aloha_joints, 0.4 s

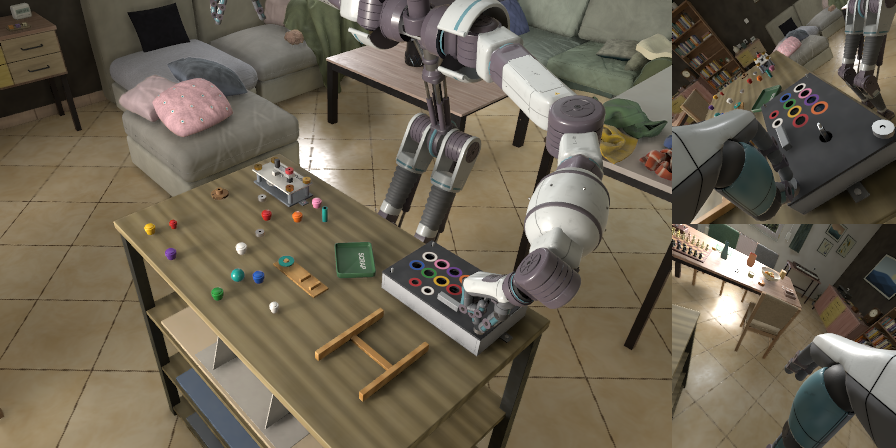R joints 115 98 -60 138 -97 99 -119, 419 -459 1313, -1 0 -100, 90 -44 -1, 119, tips 21 -14 152, 30 130 154, 6 130 155. L joints 98 69 -93 46 131 -94 -115, 614 727 983, 1 -2 -100, -1 100 -2, 0, tips 22 -48 151, 28 -69 153, 8 -55 81. Torso joints 514. Base. Camera 1389 1165 1862, -52 -61 -60, -76 65 0
[1.713, 1.201, -1.627, 0.809, 2.285, -1.639, -2.010, 0.00, 0.022, -0.048, 0.151, 0.028, -0.069, 0.153, 0.008, -0.055, 0.081, 2.001, 1.707, -1.047, 2.404, -1.691, 1.732, -2.071, 1.00, 0.021, -0.014, 0.152, 0.030, 0.130, 0.154, 0.006, 0.130, 0.155, 0.514, 0.000, 0.000, 0.000]

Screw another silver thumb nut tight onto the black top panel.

[1.706, 1.195, -1.629, 0.794, 2.282, -1.641, -2.018, 0.20, 0.021, -0.025, 0.154, 0.021, -0.087, 0.155, 0.008, -0.054, 0.093, 2.002, 1.701, -1.045, 2.404, -1.691, 1.737, -2.067, 1.00, 0.021, -0.014, 0.152, 0.030, 0.130, 0.154, 0.006, 0.130, 0.155, 0.514, 0.000, 0.000, 0.001]
